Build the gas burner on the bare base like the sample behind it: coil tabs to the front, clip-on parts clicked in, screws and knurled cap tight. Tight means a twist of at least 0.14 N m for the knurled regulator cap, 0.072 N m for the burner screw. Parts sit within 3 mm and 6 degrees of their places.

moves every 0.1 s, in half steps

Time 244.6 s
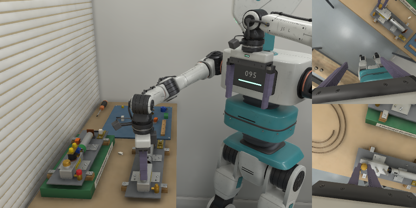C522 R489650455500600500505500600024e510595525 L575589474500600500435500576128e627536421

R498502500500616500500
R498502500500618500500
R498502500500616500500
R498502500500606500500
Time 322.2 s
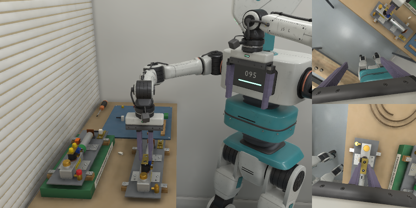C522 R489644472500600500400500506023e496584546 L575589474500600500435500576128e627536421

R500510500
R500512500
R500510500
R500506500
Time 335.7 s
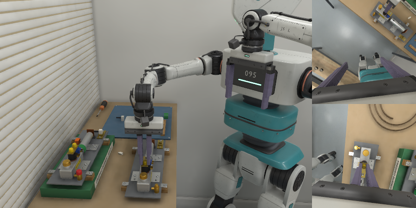C522 R489645467500600500400500506015e498585542 L575589474500600500435500576128e627535421

hold
hold
hold
hold
hold
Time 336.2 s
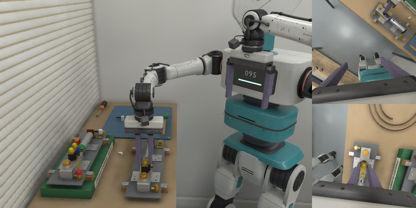C522 R489645467500600500400500506027e498584542 L575589474500600500435500576128e627535421

R500482508500502500500
R499466520500508500500
R496466552500518500500
R496480587500528500500
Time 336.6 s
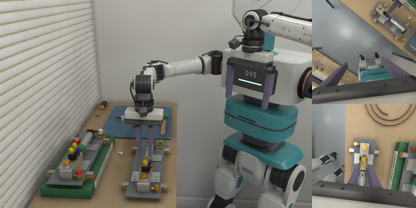C522 R489639475500600499401500516027e496583547 L575589474500600500435500576128e627535421

R493492616500536500500
R492498628502542499500e479504621
R491504632502548499500e490500627
R493506632500550498500
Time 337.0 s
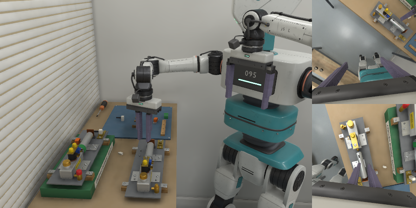C522 R487639503499600499411500546027e491584574 L575589474500600500435500576128e627535421

R493508634500552498500
R493510634502554499500
R491510632502556499500
R491512632502558499500
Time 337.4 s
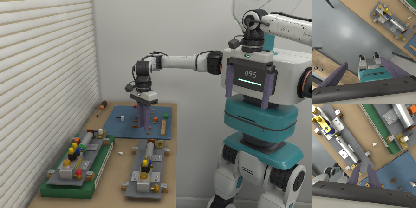C522 R485641531499600499437500578027e496584602 L575589474500600500435500576128e627535421

R493512632500558498500
R493512632500558498500
R491512632502560499500
R492510630502560499500
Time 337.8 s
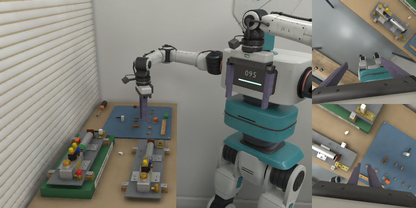C522 R483643560500600500477500597027e511579626 L575589474500600500435500576128e627535421

R492510630500558500500
R493512632500558500500e589476567
R493512632502558499500
R492510630500556500500
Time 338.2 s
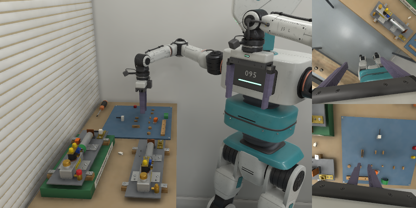C522 R481646588500600500521500598027e531573641 L575589474500600500435500576128e627535421

R492512630502554500500
R492512630502554500500
R492514630500552500500e554490517
R491516632500550500500e544494513
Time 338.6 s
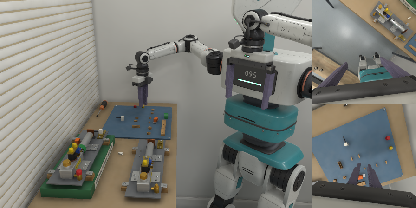C522 R479649617500600499558501582027e546569647 L575589474500600500435500576128e627535421

R492518630502548500500e531496507
R493520626502546500500e521498505
R492522611502538500500e512502503
R494524593502530500500e500508502
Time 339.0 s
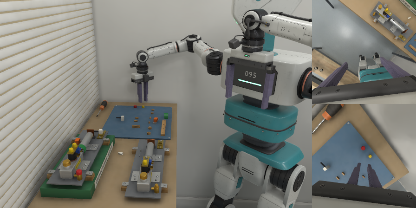C522 R478653642500600499580500559027e551569649 L575589474500600500435500576128e627536421

R496526567502522500500
R496526542502516500500
R497524520
R499520506
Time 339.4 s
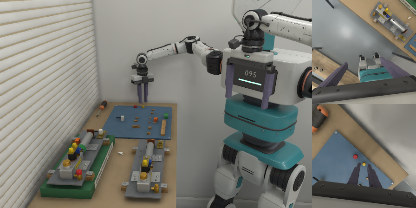C522 R477659650500600500586500551027e550571649 L575589474500600500435500576128e627535421

R500512500
R498506500
hold
hold
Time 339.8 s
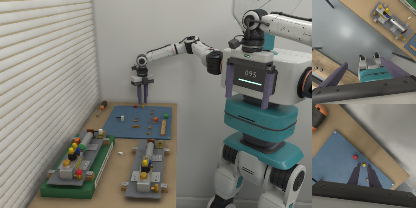C522 R477660650500600500586500551027e549571649 L575589474500600500435500576128e627535421

R500500498
hold
R502502500
R501512502
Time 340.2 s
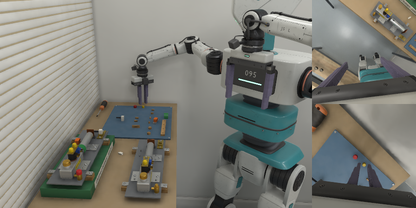C522 R477660650500600500586500551027e549571649 L575589474500600500435500576128e627535421

R500522500
R498526500
R500524500
R502516500
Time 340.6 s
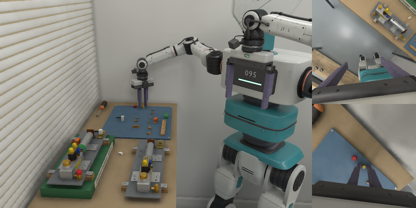C522 R477665650500600500586500551027e548572648 L575589474500600500435500576128e627535421

R500510500
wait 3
R500500500500500500473
hold
hold
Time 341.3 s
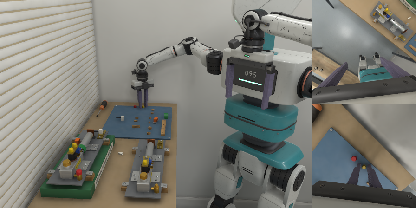C522 R477666650500600500586500551027e547572648 L575589474500600500435500576128e627535421

hold
hold
hold
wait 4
R501484486500496500500
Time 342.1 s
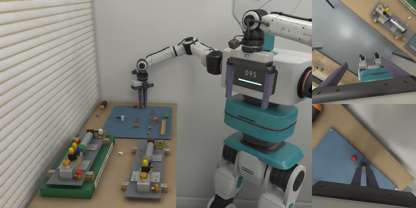C522 R477666650500600500586500551015e547572648 L575589474500600500435500576128e627535421

R504468468500488500500
R506462440500478500500
R507464411500468500500
R507468386500460500500
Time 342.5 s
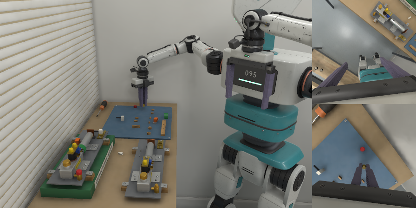C522 R478659638500600501577500564015e550569649 L575589474500600500435500576128e627535421

R507470374498452500500e486506497
R509472367499448498500
R509474367499446498500
R509478367499444498500
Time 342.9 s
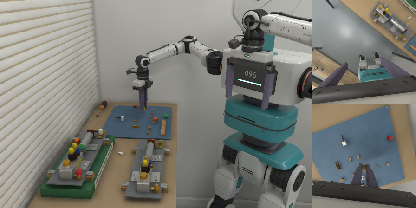C522 R480653610500600501547499588015e544570647 L575589474500600500435500576128e627535421

R509480367498442500500
R509480367498440500500
R509480368498438500500
R509480368500438500500
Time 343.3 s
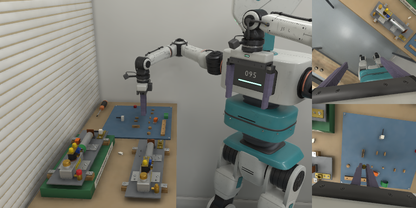C522 R482648581500600500503500600015e528574640 L575589474500600500435500576128e627535421

R509480367500438500500
R509480367498438500500
R509480367498438500500
R509480367498438500500e418520396
